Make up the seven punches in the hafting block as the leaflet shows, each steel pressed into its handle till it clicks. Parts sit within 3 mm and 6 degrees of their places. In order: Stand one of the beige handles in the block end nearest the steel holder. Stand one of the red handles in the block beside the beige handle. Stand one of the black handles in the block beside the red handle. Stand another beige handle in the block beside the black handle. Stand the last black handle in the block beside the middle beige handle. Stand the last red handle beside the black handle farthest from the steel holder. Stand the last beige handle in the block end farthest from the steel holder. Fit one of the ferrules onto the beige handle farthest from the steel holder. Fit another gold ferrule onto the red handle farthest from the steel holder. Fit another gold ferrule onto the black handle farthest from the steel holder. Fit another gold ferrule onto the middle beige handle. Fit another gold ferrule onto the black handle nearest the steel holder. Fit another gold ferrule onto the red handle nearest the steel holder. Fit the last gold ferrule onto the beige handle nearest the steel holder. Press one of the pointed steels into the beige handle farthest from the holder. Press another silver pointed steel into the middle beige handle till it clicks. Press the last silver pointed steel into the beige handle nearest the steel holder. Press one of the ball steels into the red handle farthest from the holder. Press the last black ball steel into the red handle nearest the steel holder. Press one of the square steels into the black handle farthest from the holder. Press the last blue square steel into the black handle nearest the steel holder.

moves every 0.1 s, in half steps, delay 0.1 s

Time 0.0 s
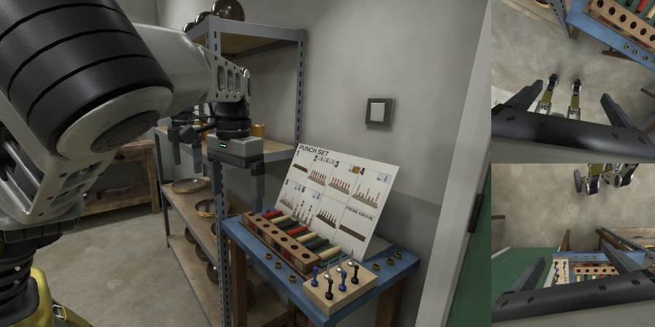C516 R490554362500600500433500574110e470499292 L452556428500600500568500426110e391512466

hold
R500494500 L500494500
R500482500e500482500 L500482500e500482500
R500466500e500464500 L500466500e500464500
R500454500e500456500 L500454500e500454500
R500446500e498454501 L500446500e501454498
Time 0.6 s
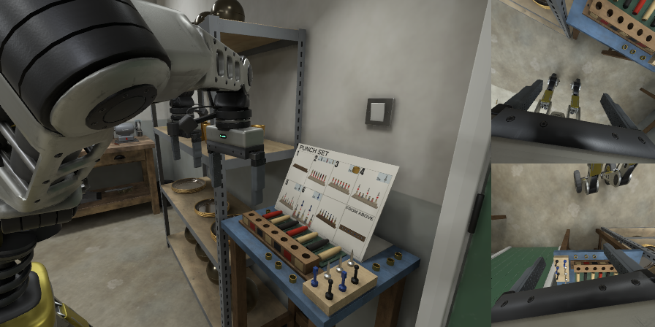C516 R490547362500600500433500574110e470493292 L452549428500600500568500426110e391506465

R500450500e498456501 L500450500e501456498
R500460500e500460500 L500460500e500460500
R500464500e500462500 L500464500e500460500
R500466500e502462501 L500466500e500464500
R500476500e502466499 L500476500e501468504
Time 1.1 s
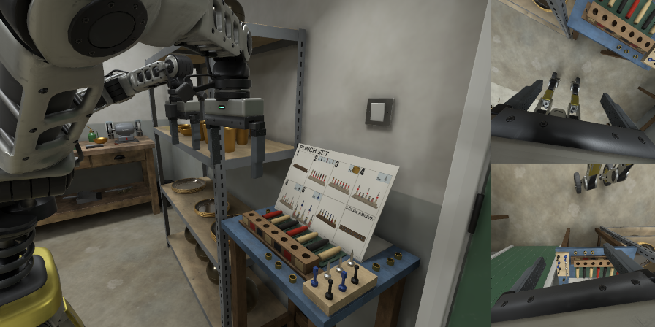C516 R490535362500600500433500574110e469481293 L452537428500600500568500426110e391494465

hold
hold
hold
hold
hold
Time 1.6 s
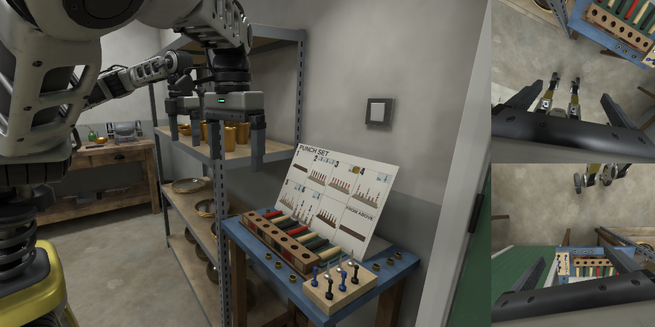C516 R490534362500600500433500574110e470479292 L452536428500600500568500426110e391492466

R500498500500500500460 L491504516500498500500
R500500500500500500460 L480508534500496500500
R499500502500500500460 L467516557500492500500
R500500500500500500465 L459520574500490500500
R500498500 L452524582500488500500
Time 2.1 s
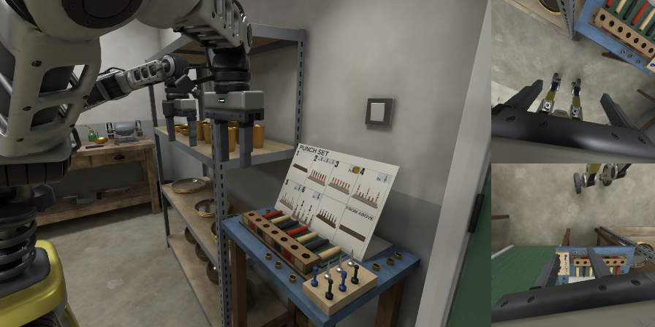C516 R490534362500600500433500574035e470479292 L446539439500600500572500430110e383495473

L447526585500488500500
L445526586499488502500
L443526584501486502500e424518533
L440528581502486501500e422516528
L439528578500486500500e421520523
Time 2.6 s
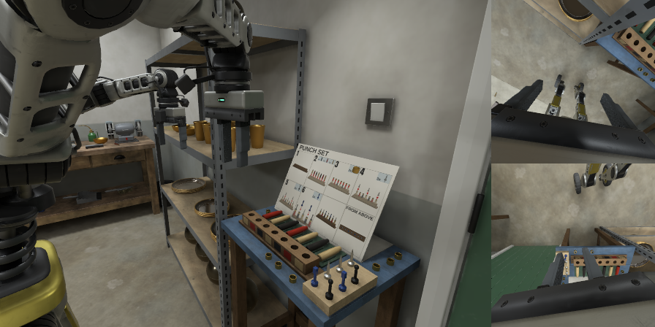C516 R490534362500600500433500574035e470479292 L430547462500600500580500439110e362501484

L435530575500486500500e418524519
L432532572500484500500e420524513
R500500500 L427532567500484500500
L421532559501484502500
L416534553501484502500
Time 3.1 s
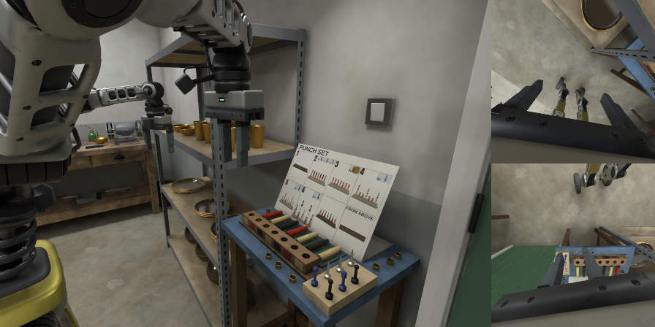C516 R490534362500600500433500574035e470479292 L411555481500600500587500452110e339508487

L416534549500484500500
L411534542500482500500
L409536535500482500500
L408536524500482500500
L404536515501482502500
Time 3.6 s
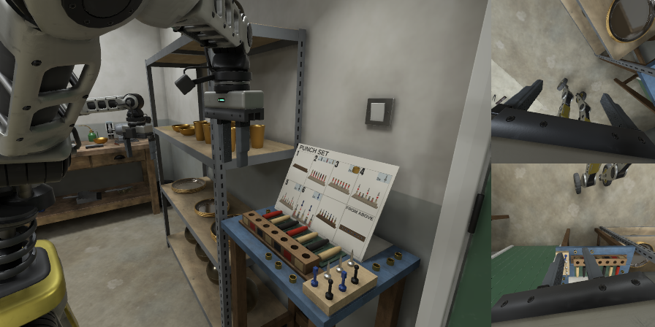C516 R490534362500600500433500574035e470479292 L387565491501600500594499467110e315515481

L403536506501482502500
L402534500500482500500
L403534491500484500500
L402534485499484502500
L404534479499484502500e428524422
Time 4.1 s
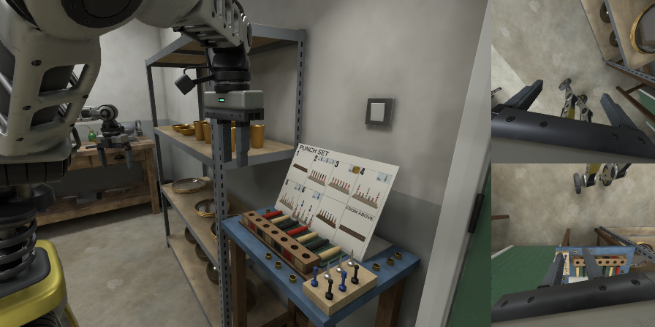C516 R490534362500600500433500574035e470479292 L360575490500600500598500482110e292520466

L406532474500484500500
L408532466500484500500
L409530462499484502500
L410530458500486500500e454508396
L411528454500486500500e462510390
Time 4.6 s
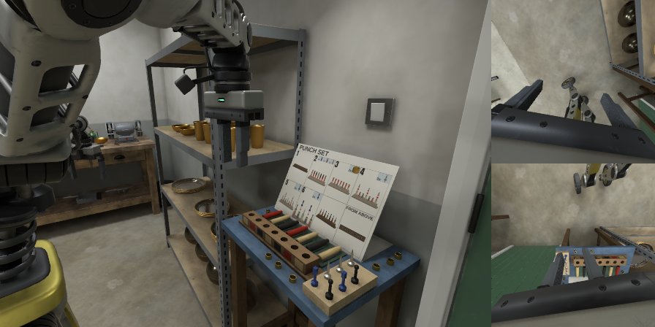C516 R490534362500600500433500574035e470479292 L335583481500600500600500497110e276524439

L417526454500486500500e472504392
L425524458499488502500e481498403
L443518467499492502500
L463512477498494499500
L482506491
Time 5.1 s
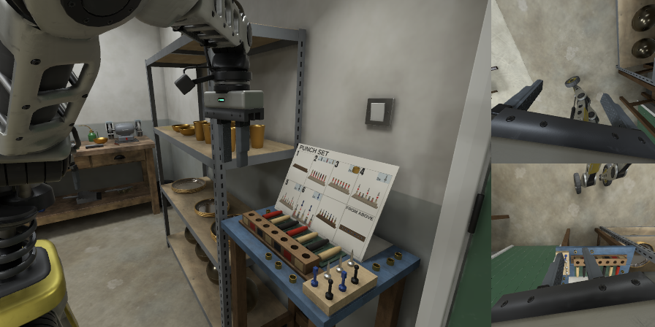C516 R490534361500600500433500574035e470479292 L318589471501600500600499507110e271524416

hold
L500500500499500502500
hold
hold
B500500499
B502500491
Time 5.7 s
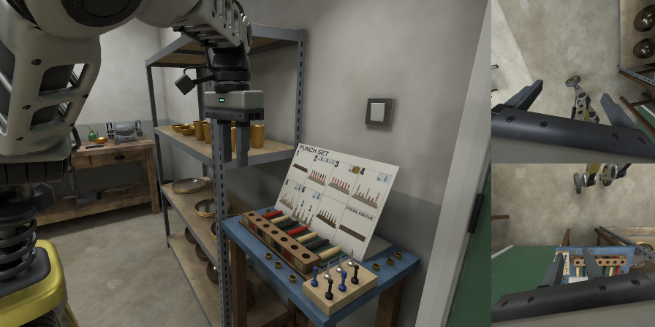C516 R490534362500600500433500574035e470479292 L317589471500600500600500507110e271524416

B507500476
B512500459
R502502499 L503500503 B515499446
B517499437
B518499433
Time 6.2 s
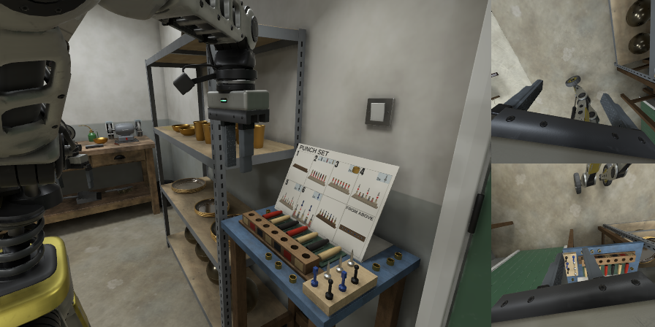C516 R493534349500600500443500582035e462479281 L336589481500600500600500493110e286524436

B518499433
B517499439
B514499450
B510499464
B505500480
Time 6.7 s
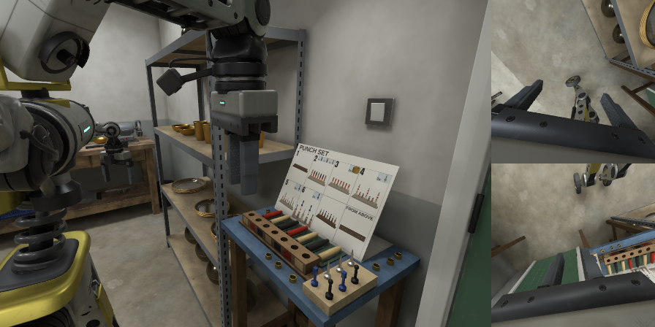C516 R494534328500600500463500593035e450479270 L370589492500600500596500471110e310524458

R498498502 L498500498 B505500497
L496500500 B514500511
R502500502 B528501523
R508504503 B543501533
L504502502 B553502540
